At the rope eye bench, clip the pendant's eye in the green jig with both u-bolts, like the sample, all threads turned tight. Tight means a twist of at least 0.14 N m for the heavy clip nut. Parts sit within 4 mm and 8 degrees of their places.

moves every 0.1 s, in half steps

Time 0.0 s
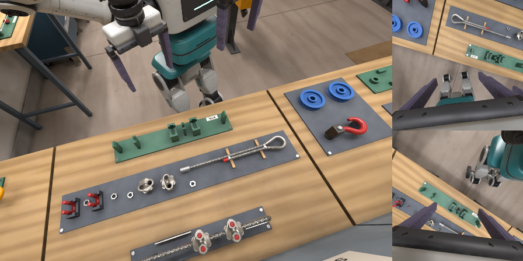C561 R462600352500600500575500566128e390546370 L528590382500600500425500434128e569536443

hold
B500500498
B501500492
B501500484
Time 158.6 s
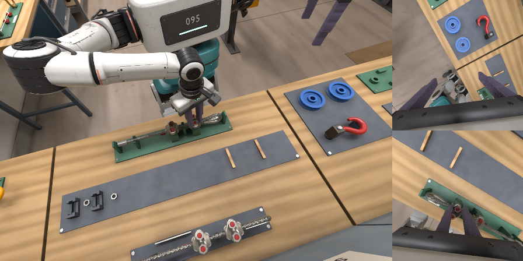C561 R493642336499600500426500433029e422558318 L587590388500600500494500400128e611556451

R500500500500482500500
hold
hold
hold
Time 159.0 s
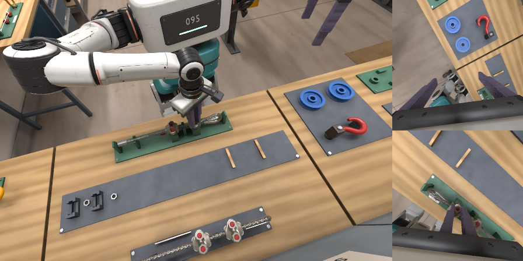C561 R493642336499600500432499427019e422558319 L587590388500600500494500400128e611557450

R500500500500508500500
R500500500500540500500
R500500500500574500500
R500500500500588500500
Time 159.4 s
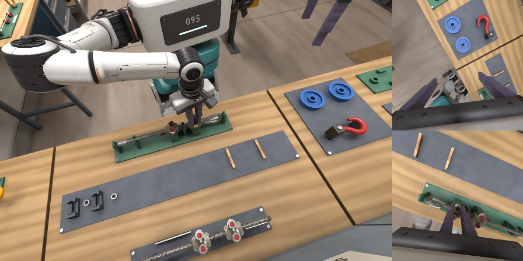C561 R493642336500600500409500458019e423557319 L587590388500600500494500400128e611557450

R500500500500590500500e503480508
R500500500500590500500
R500500500500584500510
R500500500500554500500
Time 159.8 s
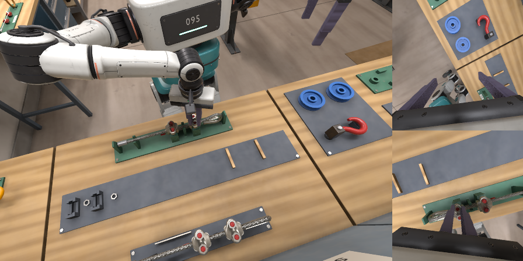C561 R493642336500600500402500519019e423553320 L587590388500600500494500400128e611557450

hold
hold
hold
hold
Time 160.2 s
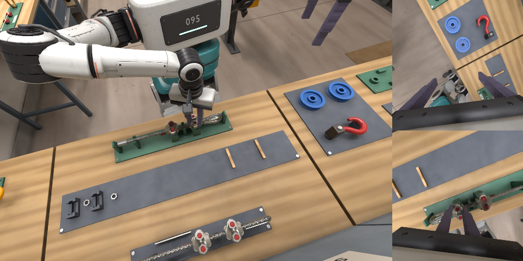C561 R493642336500600500403500523029e423553321 L587590388500600500494500400128e611557450

R500500500500494500500
R500500500500462500500
R500500500500426500500
R500500500500412500500
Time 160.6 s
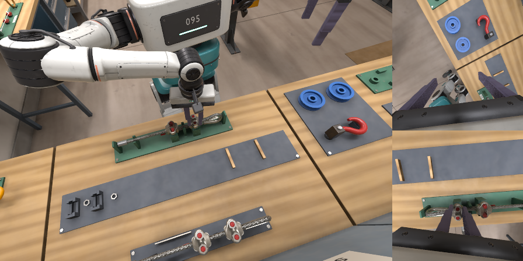C561 R493642336500600500400500494029e423555320 L587590388500600500494500400128e611557450

R500500500500410500500e498510496
R500500500500410500500
R500500500500416500484
R500500500500448500500
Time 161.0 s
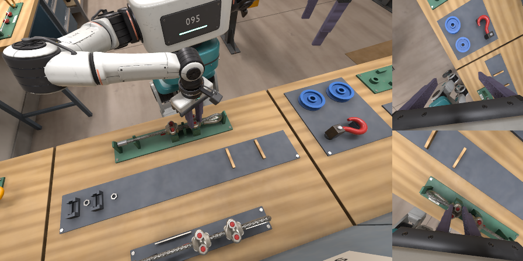C561 R493642336499600500426499433029e423558319 L587590388500600500494500400128e611557450

hold
R500500500500498500500
hold
hold
R500500500500506500500
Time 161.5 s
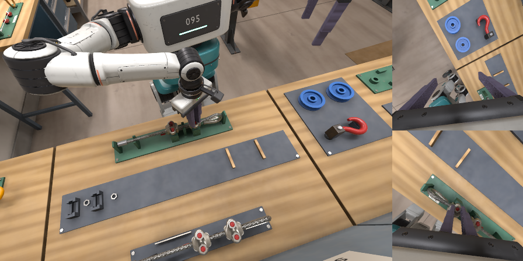C561 R493642336499600500431499427019e422558318 L587590388500600500494500400128e611557450

R500500500500538500500
R500500500500574500500
R500500500500590500500e502480507
R500500500500592500500
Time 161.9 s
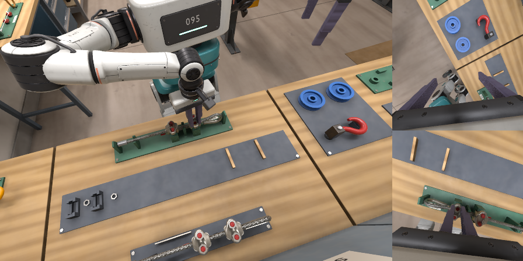C561 R493642336500600500406500465019e423556319 L587590388500600500494500400128e611557450

R500500500500592500500
R500500500500584500510
R500500500500552500500
R500500500500520500500
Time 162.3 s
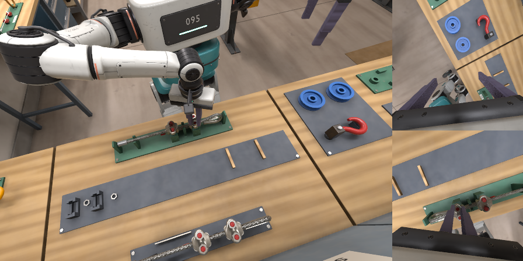C561 R493642336500600500402500519019e423554320 L587590388500600500494500400128e611557450

hold
hold
hold
R500500500499492502500
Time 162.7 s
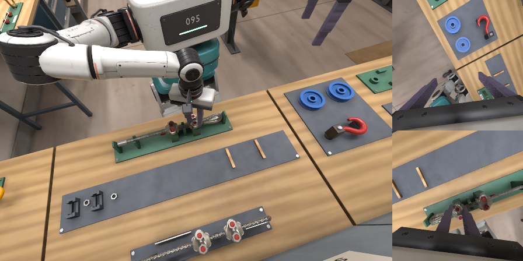C561 R493642336500600500403500523029e423554320 L587590388500600500494500400128e611557450

R500500500500460500500
R500500500500428500500e498508496
R500500500500412500500
R500500500500410500500
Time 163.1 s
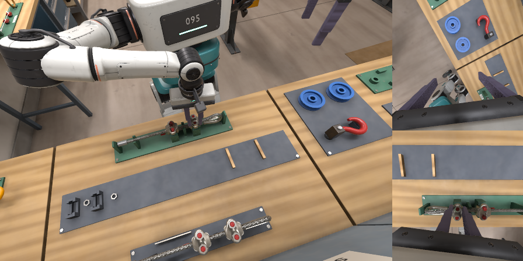C561 R493642336499600500403499477029e423555319 L587590388500600500494500400128e611556451

R500500500500410500500
R500500500500416500484
R500500500500448500500
R500500500500482500500
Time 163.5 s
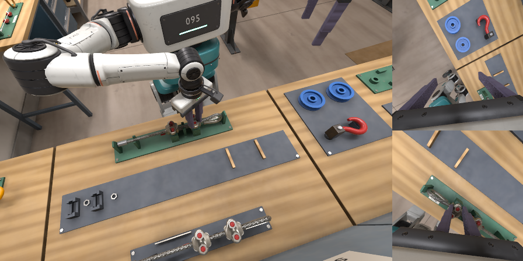C561 R493642336500600500431500428029e422559318 L587590388500600500494500400128e611556451

hold
hold
hold
R500500500500508500500
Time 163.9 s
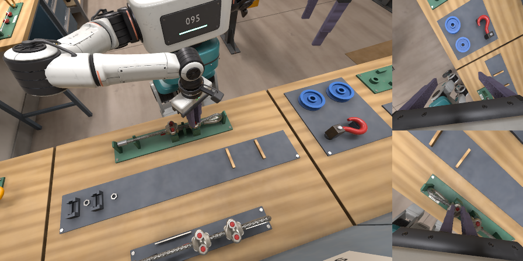C561 R493642336500600500432499427019e422559318 L587590388500600500494500400128e611556451

R500500500500540500500e499488504
R500500500500574500500
R500500500500588500500
R500500500500592500500
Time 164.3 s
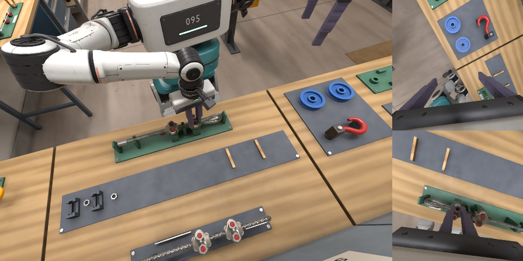C561 R493642336500600500406500465021e423556319 L587590388500600500494500400128e611557450

R500500500500592500500e503478508
R500500500500586500507
R500500500500554500500
hold
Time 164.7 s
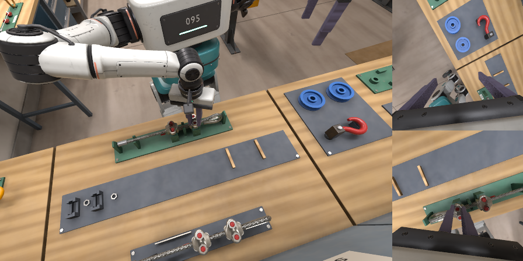C561 R493642336500600500402500522021e423553320 L587590388500600500494500400128e611556451

hold
R500500500499500502500
hold
R500500500500500500500
